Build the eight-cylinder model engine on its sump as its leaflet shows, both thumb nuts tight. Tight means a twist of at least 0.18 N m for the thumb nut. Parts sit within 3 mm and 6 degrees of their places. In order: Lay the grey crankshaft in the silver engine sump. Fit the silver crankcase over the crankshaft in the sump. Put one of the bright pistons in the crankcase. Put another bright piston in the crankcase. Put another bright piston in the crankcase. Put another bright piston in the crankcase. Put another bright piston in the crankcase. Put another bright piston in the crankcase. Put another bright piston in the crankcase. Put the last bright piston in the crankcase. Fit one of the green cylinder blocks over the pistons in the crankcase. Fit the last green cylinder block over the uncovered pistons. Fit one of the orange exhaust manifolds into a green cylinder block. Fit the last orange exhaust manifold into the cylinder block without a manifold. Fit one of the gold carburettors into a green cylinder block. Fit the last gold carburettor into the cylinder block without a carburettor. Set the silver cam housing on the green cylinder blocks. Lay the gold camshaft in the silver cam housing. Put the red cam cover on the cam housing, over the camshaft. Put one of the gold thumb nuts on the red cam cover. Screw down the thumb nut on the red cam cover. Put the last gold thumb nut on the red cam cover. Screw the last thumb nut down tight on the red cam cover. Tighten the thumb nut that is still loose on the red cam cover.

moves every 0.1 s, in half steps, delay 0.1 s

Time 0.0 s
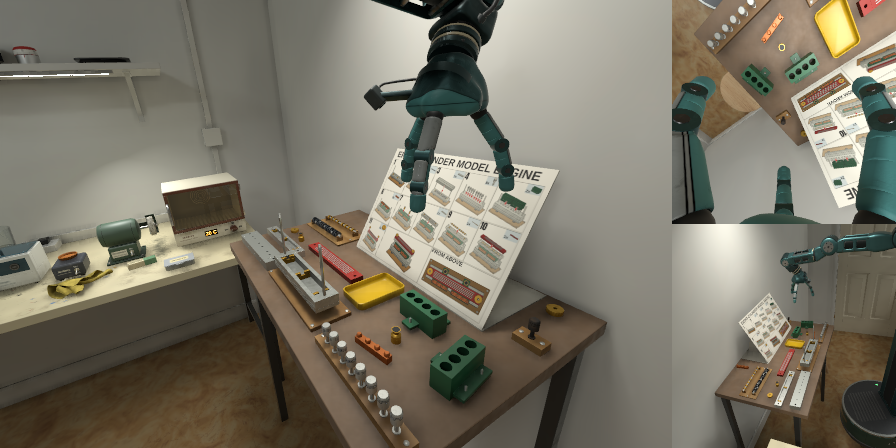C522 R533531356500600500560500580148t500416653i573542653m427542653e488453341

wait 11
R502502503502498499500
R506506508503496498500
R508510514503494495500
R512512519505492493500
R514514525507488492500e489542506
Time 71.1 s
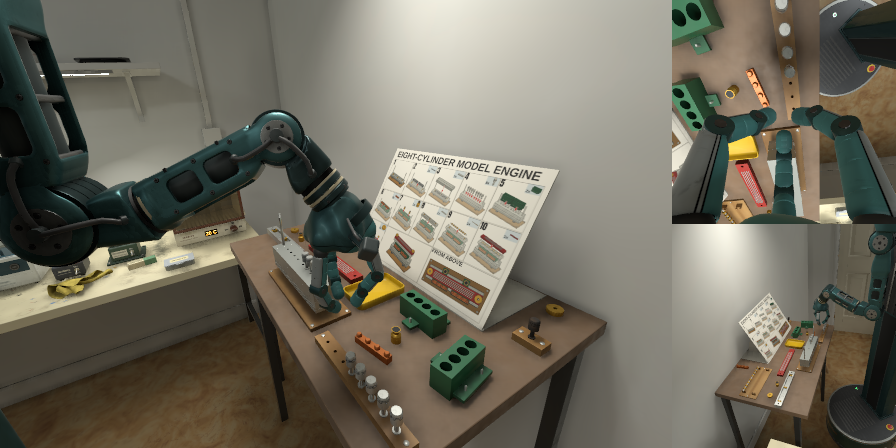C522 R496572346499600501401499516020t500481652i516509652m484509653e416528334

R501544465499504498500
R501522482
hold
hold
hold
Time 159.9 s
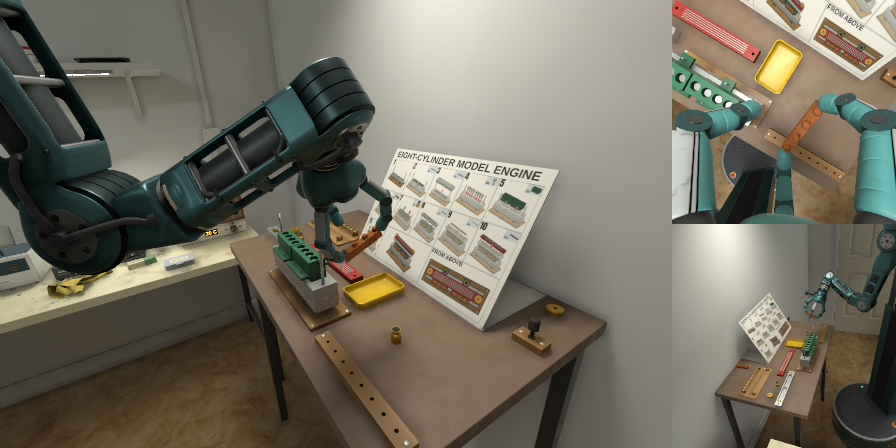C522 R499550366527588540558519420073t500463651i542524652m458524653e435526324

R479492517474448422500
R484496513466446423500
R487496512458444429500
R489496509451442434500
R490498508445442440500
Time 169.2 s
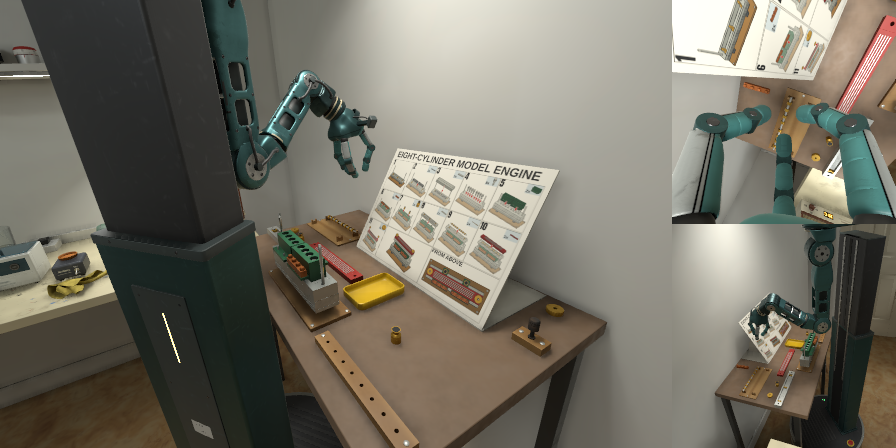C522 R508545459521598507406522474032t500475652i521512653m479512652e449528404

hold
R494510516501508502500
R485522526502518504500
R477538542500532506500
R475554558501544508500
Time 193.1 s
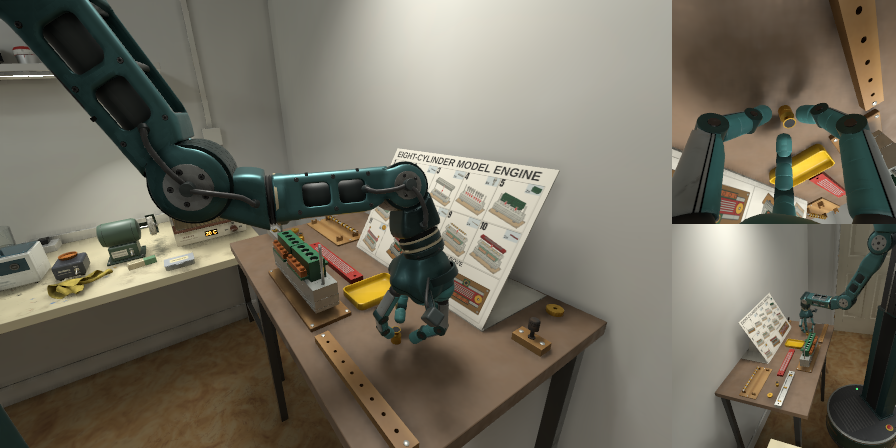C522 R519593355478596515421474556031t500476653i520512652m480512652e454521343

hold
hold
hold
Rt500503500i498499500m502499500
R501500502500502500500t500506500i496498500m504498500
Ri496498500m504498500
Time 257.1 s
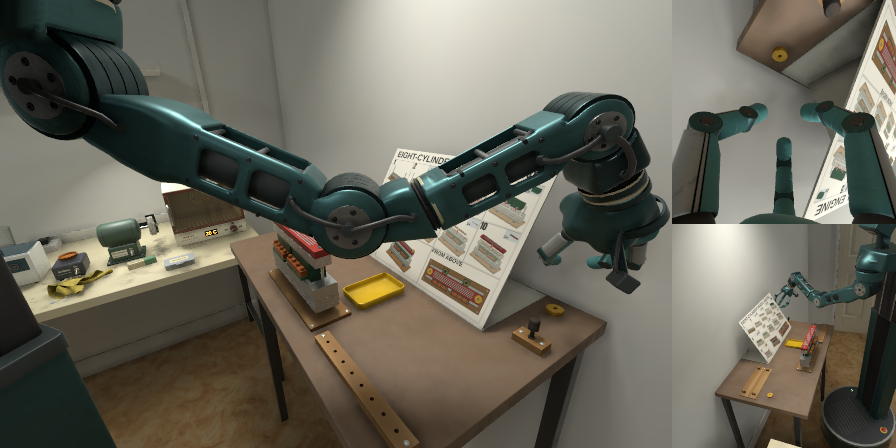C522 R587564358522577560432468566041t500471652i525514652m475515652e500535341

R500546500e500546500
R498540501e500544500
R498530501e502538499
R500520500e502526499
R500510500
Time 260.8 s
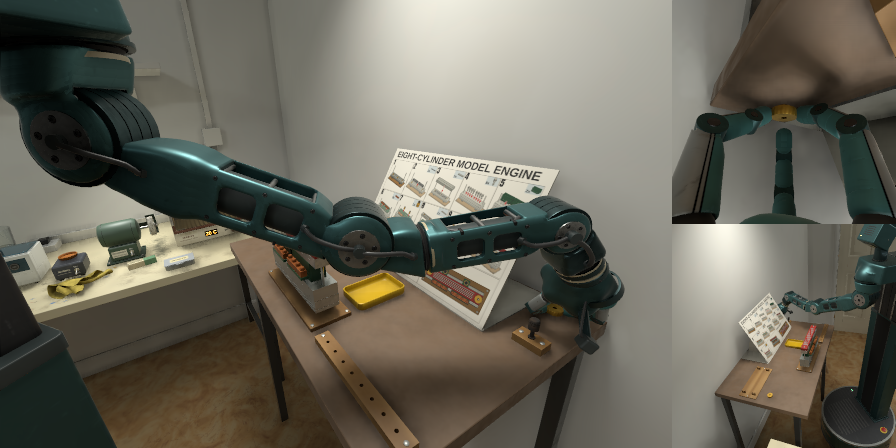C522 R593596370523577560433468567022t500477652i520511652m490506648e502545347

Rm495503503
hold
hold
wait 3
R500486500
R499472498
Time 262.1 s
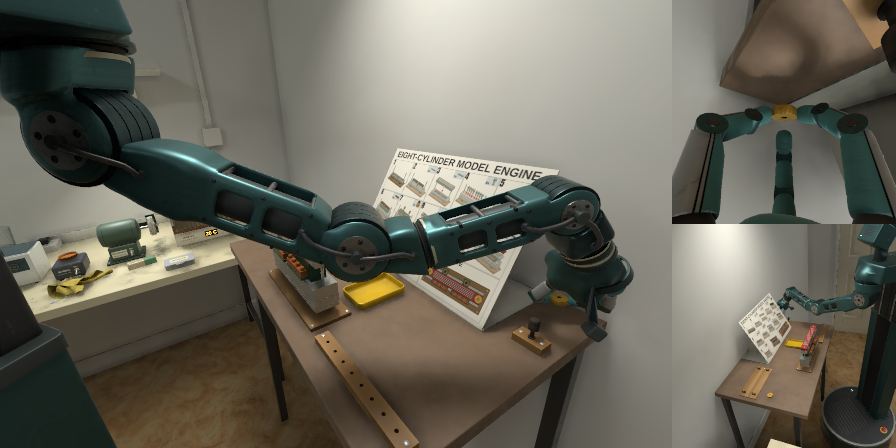C522 R591587366523577560433468567026t500477652i521512652m485509651e501547345

R485478465t500504498i494496498m501499499
R492486482t500504499i496497499m500500499
Ri496497499
Ri496497498m499500500
Rt500503499i495496498
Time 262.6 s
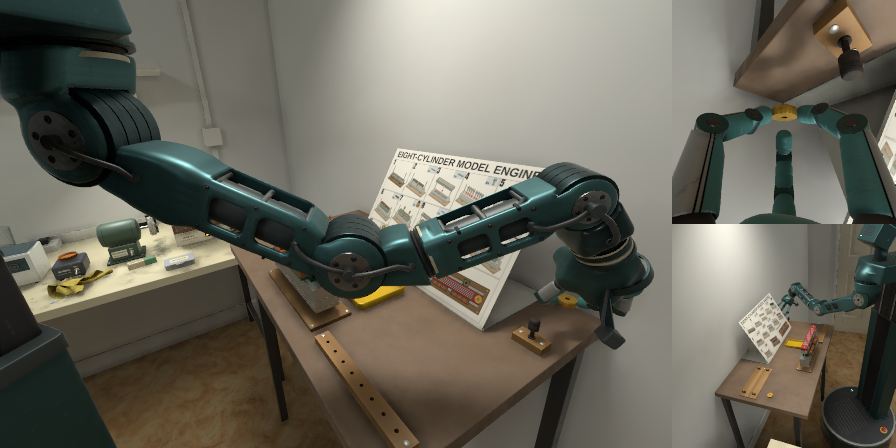C522 R588582358523577560433468567026t500477652i521512652m486508650e499549341

hold
R500494500
R500486500e500488500
R500476500e500476500
R500466500e500466500
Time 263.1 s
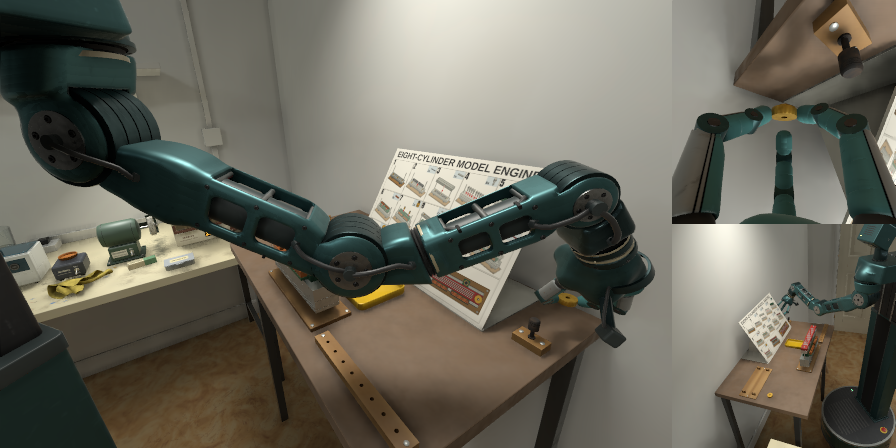C522 R588581358523577560433468567026t500477652i520512652m485509650e500548341

R498460501e500462500
R498450501e502456499
R500446500e502452499
R500452500e502454499
R500458500e500456500
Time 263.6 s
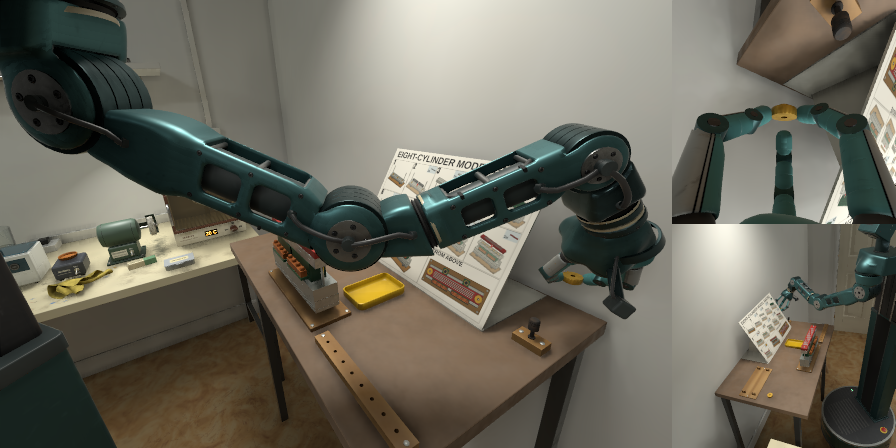C522 R588570358523577560433468567026t500477652i520512652m485509650e500538341

R498458501e499458498
R500456500e500456500
R500454500e500456500
R500456500e500456500
R498456501e499456498
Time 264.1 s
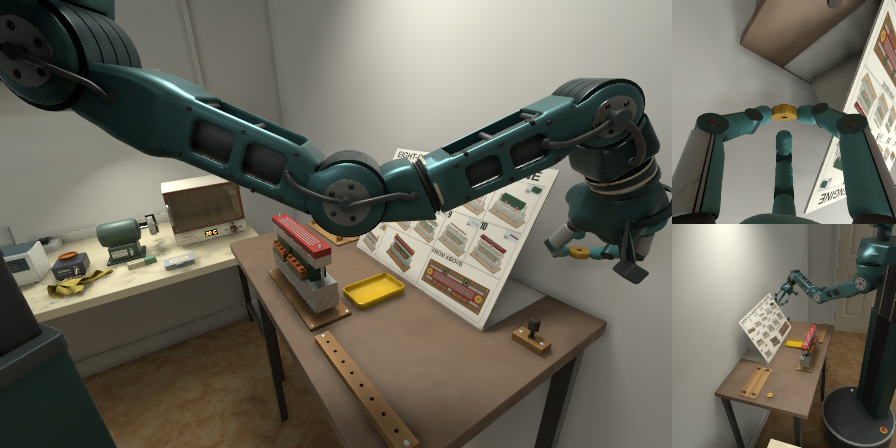C522 R588558358523577560433468567026t500477652i520512652m485509650e500526341

R498456501e499454498
R500452500e499452498
R500452500i496497499m500500501e502452499
R500454500e499454498
R500452500e500454500
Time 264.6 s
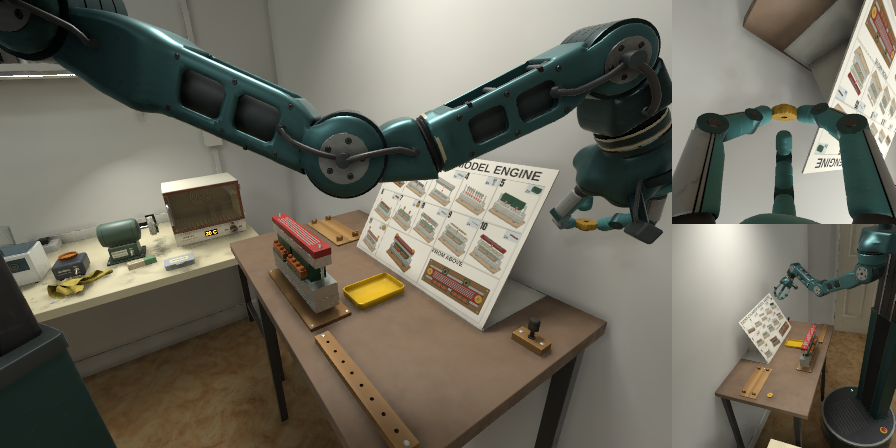C522 R588546358523577560433468567026t500477652i521512652m485509650e500515341

R500456500i496496498e499456498
R500456500e499456498
R498458501e499456498
R498454501e499454498
R500452500e499454498
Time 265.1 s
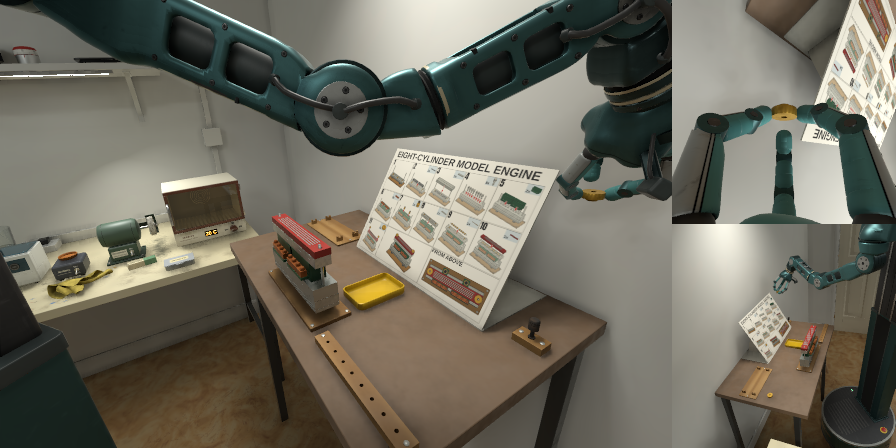C522 R588535358523577560433468567026t500477652i521512653m485509651e500503341

R500454500e502454499
R500454500e501456497
R500458500i496496498e499458498
R500460500i496496498e499460498
R498466501i496496498e497462499
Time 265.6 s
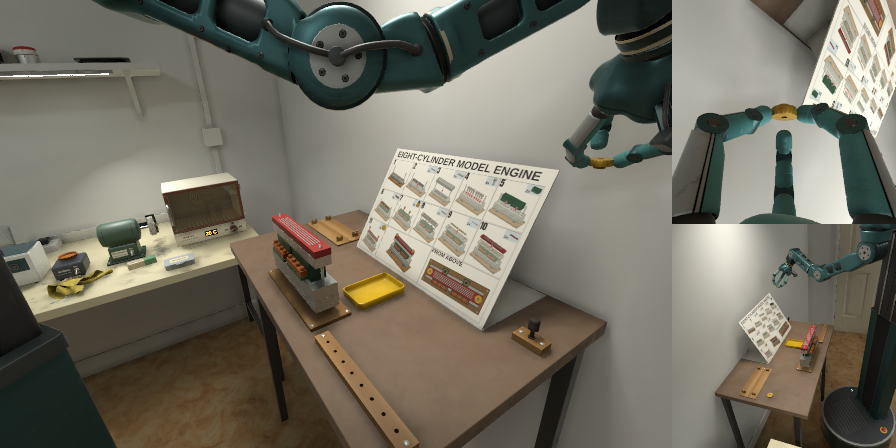C522 R588523358523577560433468567026t500477652i520512653m485509651e500492341

R498474501i496496498e497466499
R500484500i496496498e497478499
Ri496496498
Ri496496498
Ri496496498
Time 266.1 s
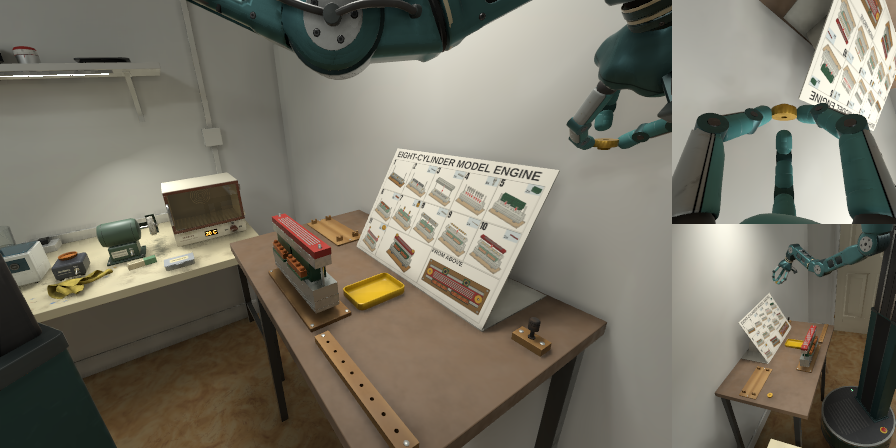C522 R588518358523577560433468567026t500477652i520512653m485509651e499485341

Ri496496498
Ri496496498
R496502500i496496498
R486512502500498500500i496496498
R473530503500494500500i496496498
R457552505502492499500i496496498
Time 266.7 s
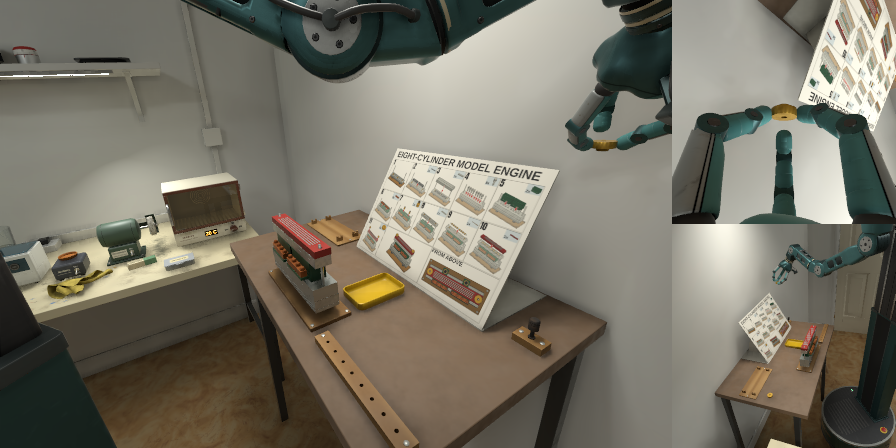C522 R587519358523577560433468566026t500477652i520512653m485509651e499486341

R442570507502490499500i496496498
R428586509500488500500i496496498
R420594510500486500500i496496498
R415600510500486500500i496496498
R415600510500486500500i496496498
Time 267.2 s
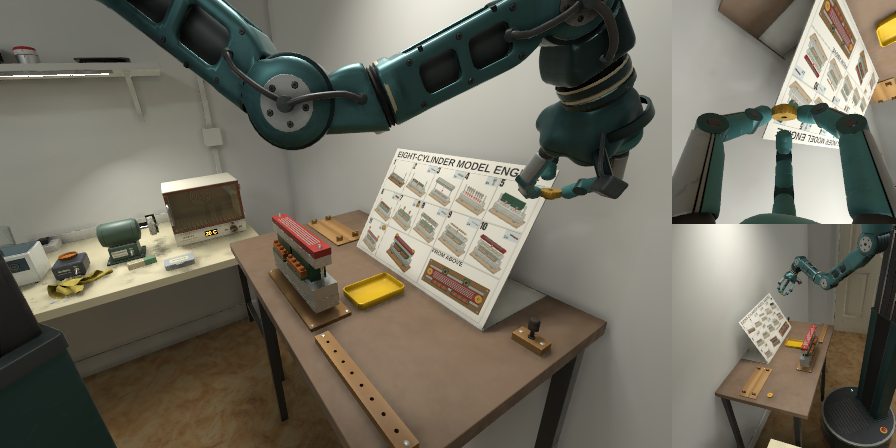C522 R572538360517577562427468560026t500477652i520512653m485509651e485504341

R415600510501486502500i496496498
R415600510501486502500i497496498
R417600509500486500500i497496498
R417600509500486500500i497496498
R418598511500486500500i496496498
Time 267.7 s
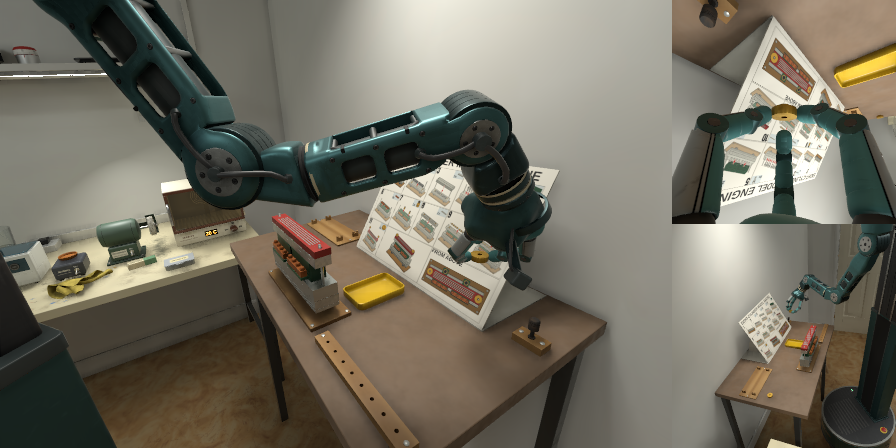C522 R550564363509577564420468550026t500477652i521512653m485509651e465518342

R420596510500486500500i496496499
R426588510500488500500i496496499
R438574507500490500500i496496498
R455554506500492500500i496495498
R471534504i496495498
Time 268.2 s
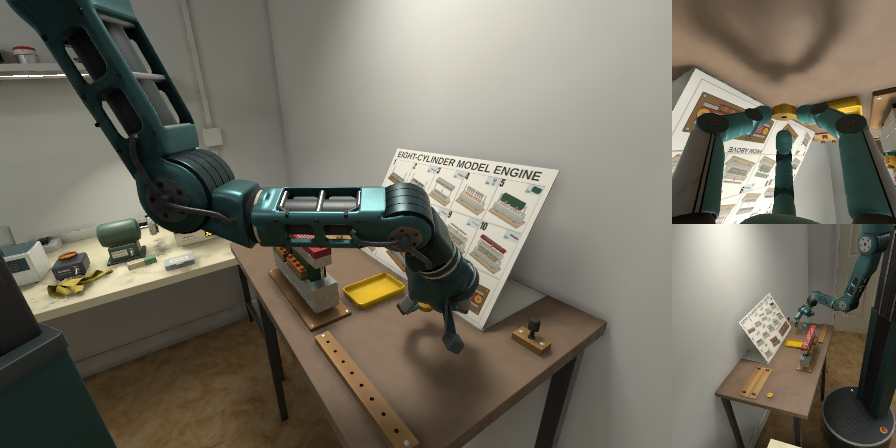C522 R530587365502577564415468541026t500477652i521512653m485509651e450525344

R487516501i497496498
R496504500i497496498
Rt500504499i497496498
Ri497495498
R500504500i497495498
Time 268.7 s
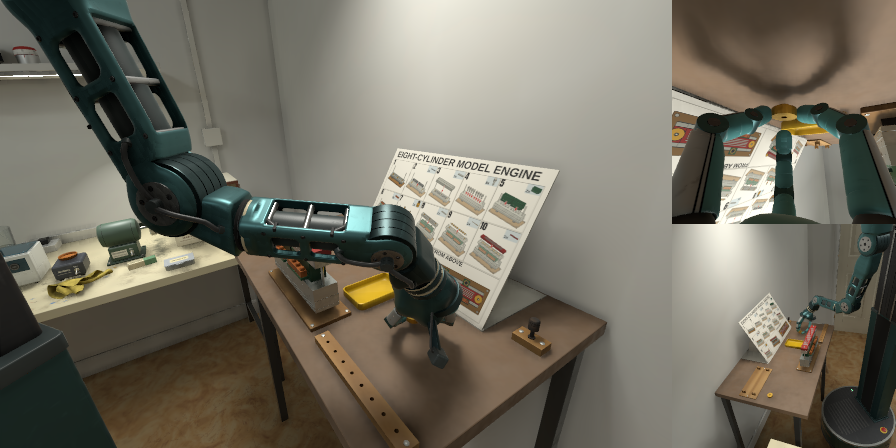C522 R526591366500577564414468539026t500477652i521512653m485509651e447525344

R501516497502500499500i497495498
R501524497t500504498i497495498
R501518497i497495498
Ri497495498
Ri496495499
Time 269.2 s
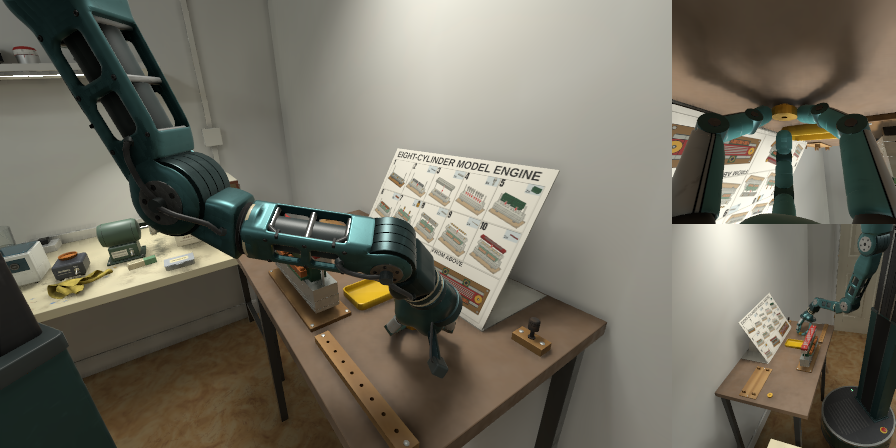C522 R526595365501576565414467539026t500477652i521512652m485509651e449525343

Ri496495499
Rt500502499i498497499
Rt500501500i499499499
Rt500499500i501500499m499500500
Rt500498500i501501499m498501500
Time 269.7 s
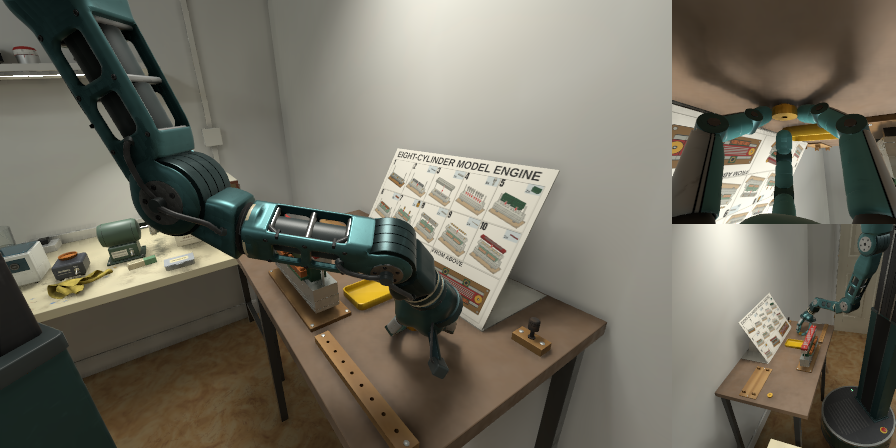C522 R527595365501576565414468539027t500477652i521512653m485509651e449525343

Rt500498500i502501500m497501500
Rt500497500i502501500m497502500
Ri502501500m497502500
Rm495503501
Rt500499500m495503501
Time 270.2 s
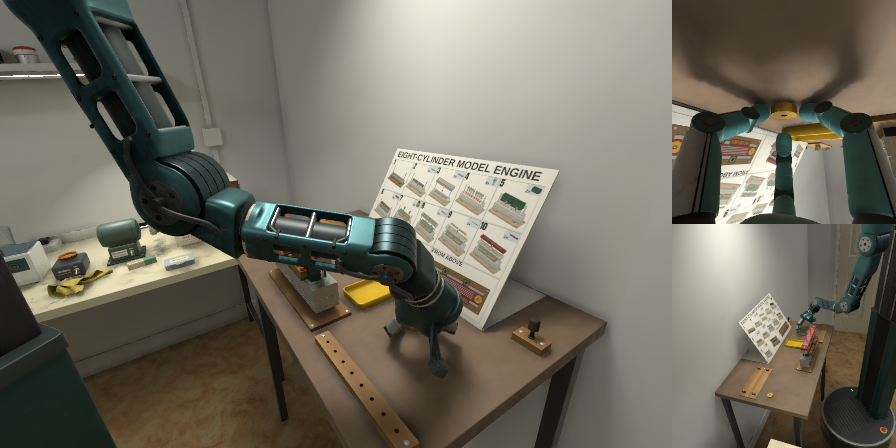C522 R527595365501576565414468539034t500473652i524514652m482511651e449525343

Rm495503501
Rm497502501
hold
hold
R500486500
R500472500497498499500
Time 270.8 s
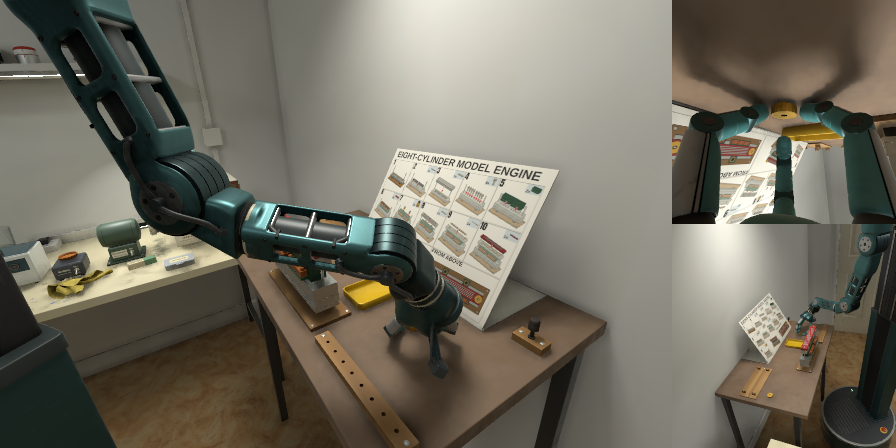C522 R527595365501576565414468539039t500472652i524514652m476514652e449525343

R500476500482490499500
R501488502464482498500
R500496504447474494500
R500496504436470492500
R500498504435468491500
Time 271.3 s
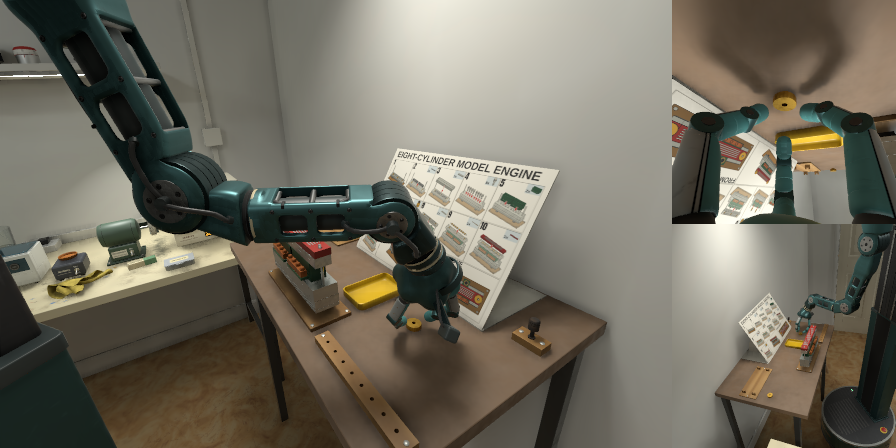C522 R526591365496591541408481534039t500472652i524514652m476514652e447525346

R500498504443472489500
R499498503457478490500
R498498501470484491500
R500500500485492495500
hold
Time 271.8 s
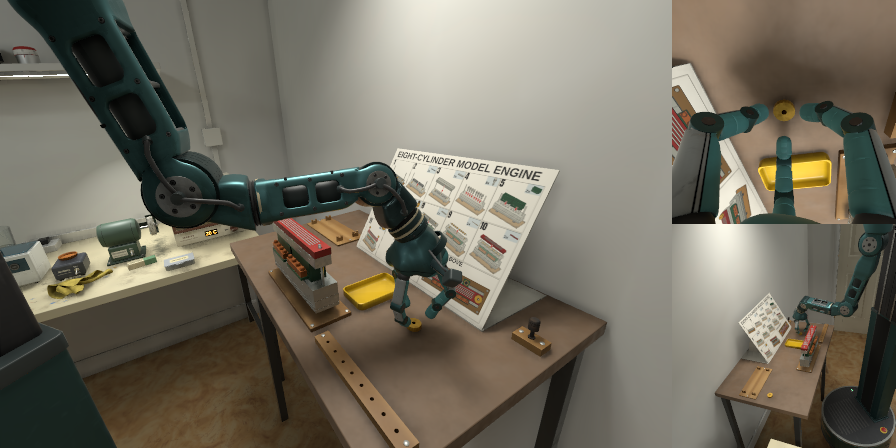C522 R526591364500600501402500518039t500472652i524514652m476514652e446526351

R502500499500500500500
hold
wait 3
R497500499
hold
hold
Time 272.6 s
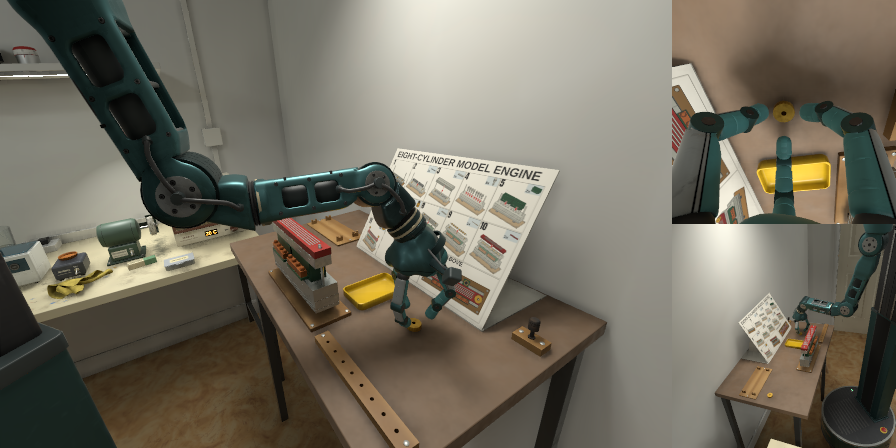C522 R526591364500600500402500518039t500472652i524514652m476514652e445526352

hold
R500514500t500502500i497498499m503499499
R500526500t500505498i493496497m507496497
R499532498t500500501i499500500m500500501
R499526498t500498501i502501501m498501501
R500516500
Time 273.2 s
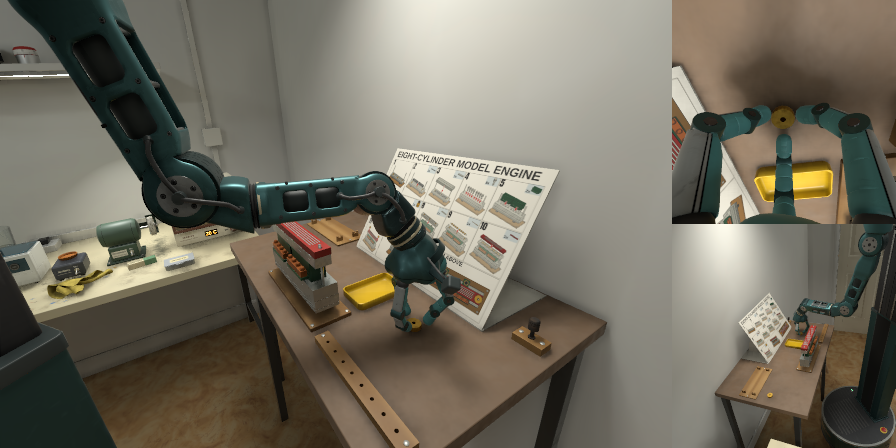C522 R526595364500600500402500518031t500475651i520512651m480512651e446526352

R500506500t500499500
hold
hold
Rt500505500i496498500m504498500
hold
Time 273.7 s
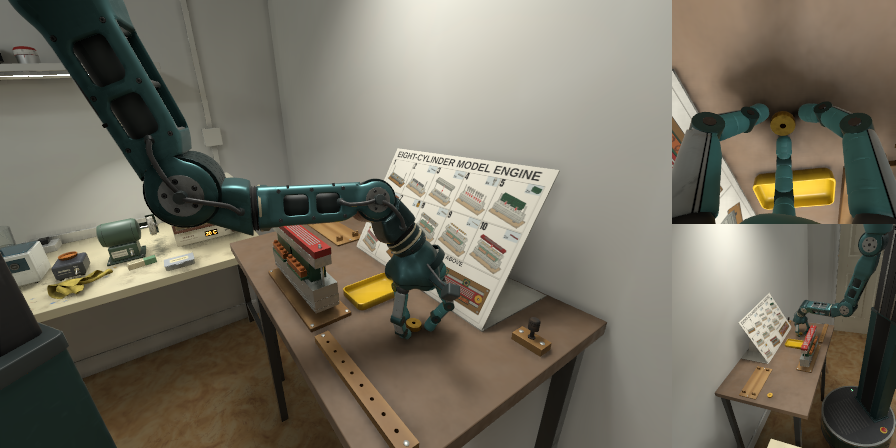C522 R526597364500600500402500518038t500473652i523513652m477513652e446525352

Rt500505500m504498500
Rt500505500i496498500m504498500
Rt500505500i496498500m504498500
Rt500503500i496498500m504498500
R498502501t500499500i496498500m500500499
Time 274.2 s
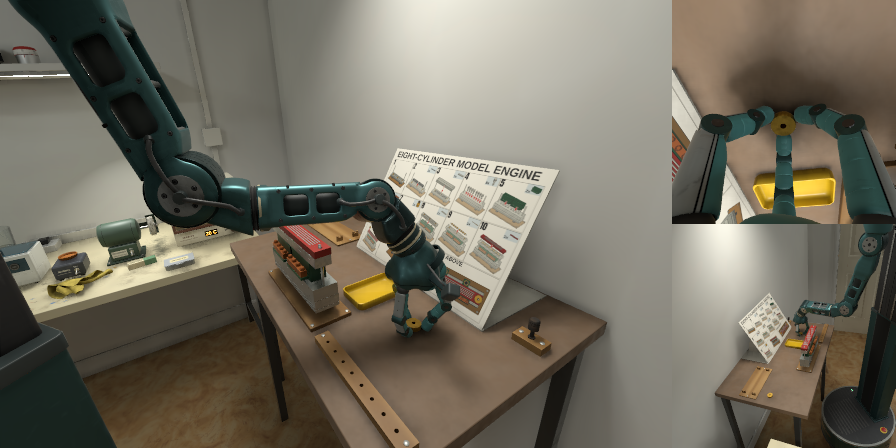C522 R526597364500600500402500518026t500479653i518511652m481511653e446525352

Rt500504498i497498498m504498498
Rt500508497i494496496m508495496
Rt500511496i490494495m512493495
Rt500508497i494496497m509495496
Ri493496497m509494496
Rt500509496i492495496m511493495
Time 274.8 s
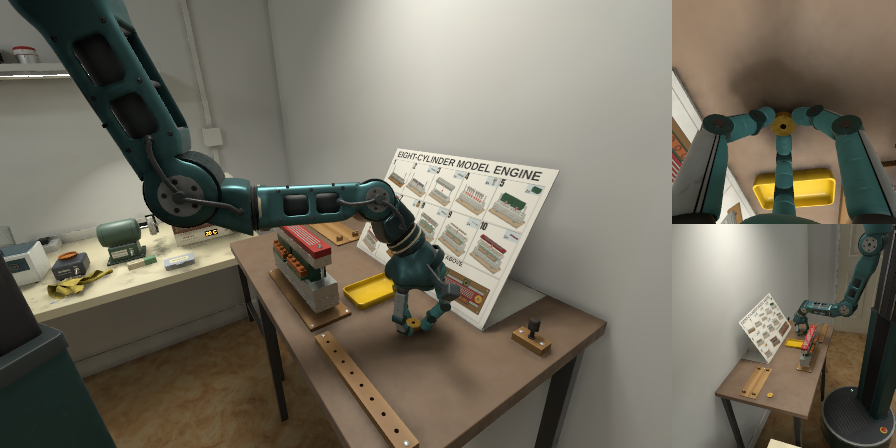C522 R526597364500600500402500518023t500480652i516509652m482510652e446525352

Ri491494495
hold
R500492500m511493494
R500476500i491495496m511493495
R494454502500498500500
R481438506500496500500
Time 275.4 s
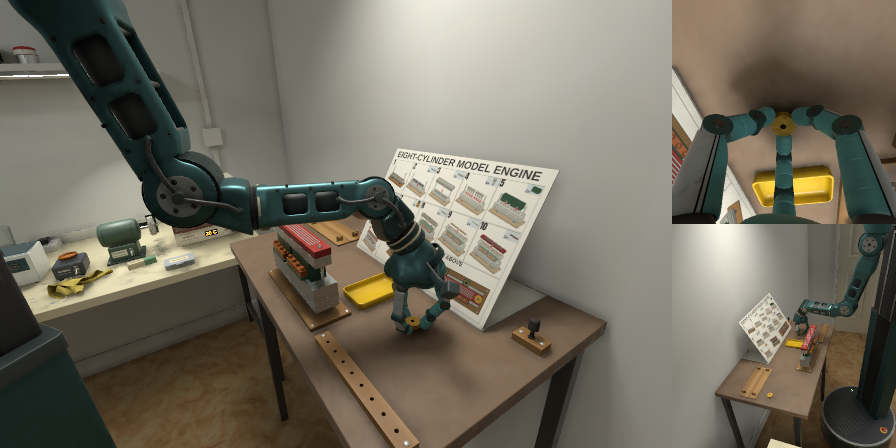C522 R526595364500600500402500518023t500480652i516509652m482510652e446526352

R463424511500490500500
R443410515500486500500
R430400519500482500500
R422396522498482501500m511492494
R421396523499480503500
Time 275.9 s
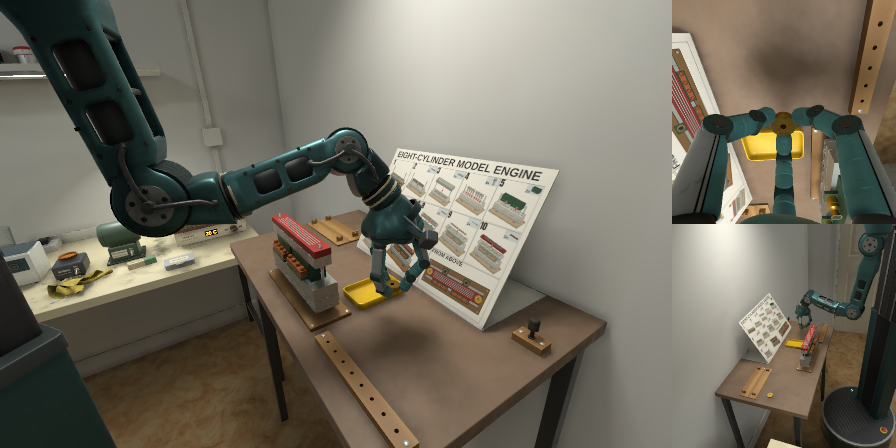C522 R515575367501600500400501509023t500480652i516509652m482510652e435528350

R419398524501478502500
R419410524501478502500
R421428523499480503500
R430456519499484503500m511492495
R443490515501486502500m511492495
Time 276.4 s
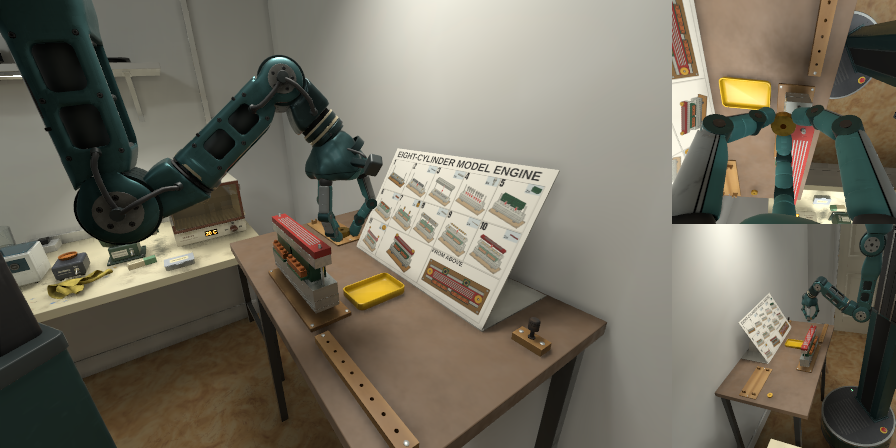C522 R495551373501600500400501491023t500480652i516509652m482510652e426528347

R463518511501490502500m511492495
R481536506m511492494
R492534501m511492494
R498518501m511492494
Rm511492494
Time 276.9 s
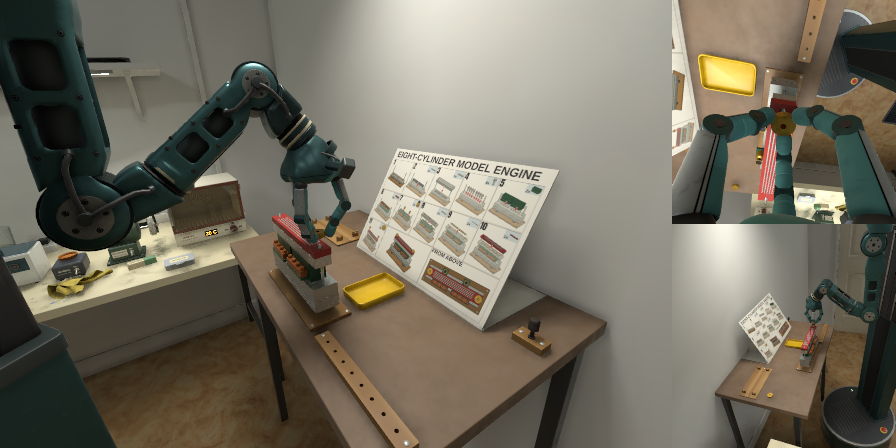C522 R486555375500600500401500484023t500480652i516509652m482510652e418528343

Rm511492494
Rm511492494
Rm511492494
Rm511492494
R499502498503500501500m511492494
R499506498504500500500m511492494
R499508498504500500500m511492494
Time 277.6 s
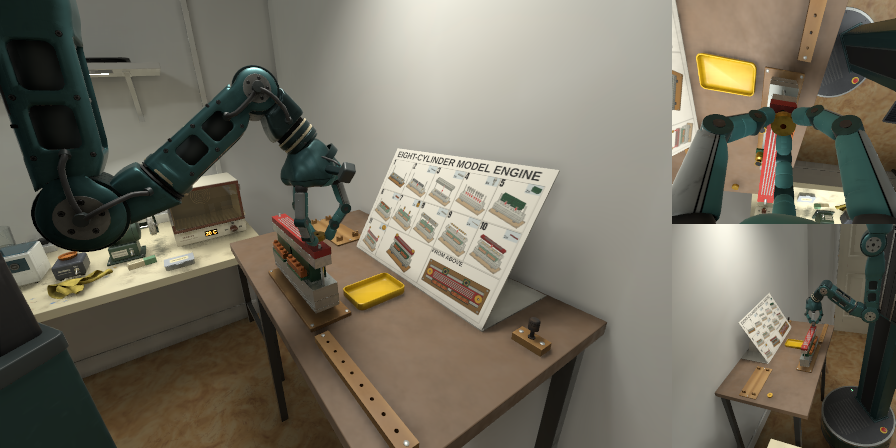C522 R486555375500600501401500484023t500480652i516509652m482510652e418528342

R500508500m510492494
R500506500m510492494
R500506500m510491494
R500506500m510491495
R499506498m510491495
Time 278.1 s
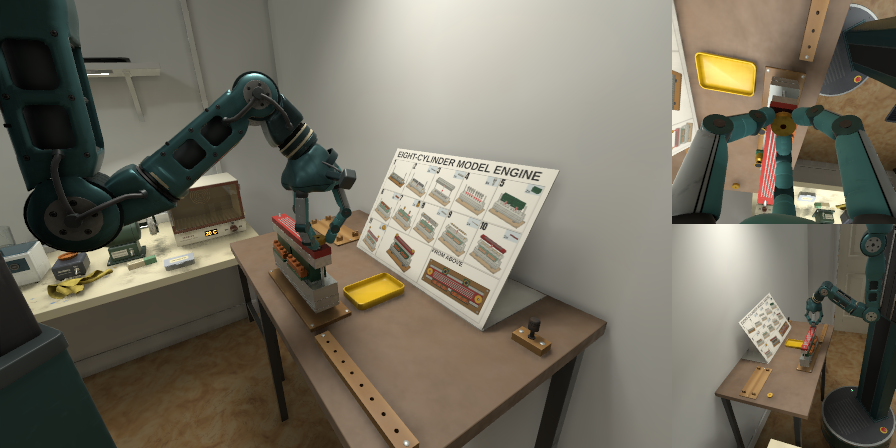C522 R486557375500600503401500484023t500480652i516509652m482510652e416528342

R499506498m510491495
Rm510491495
Rm510491495
Rm510491495
R498502501500502500500m510491495
R498502501500516500500m510491494
